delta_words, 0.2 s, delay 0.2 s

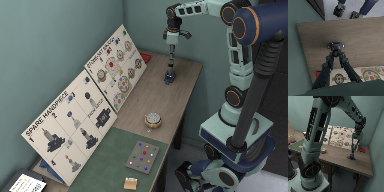R 148 921 1275, 0 100 0, -18 0 -98, 19. Camera 1914, 0 69 73, 100 0 0

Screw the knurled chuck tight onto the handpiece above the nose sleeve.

R left 1 away 1 cw 50 close 19
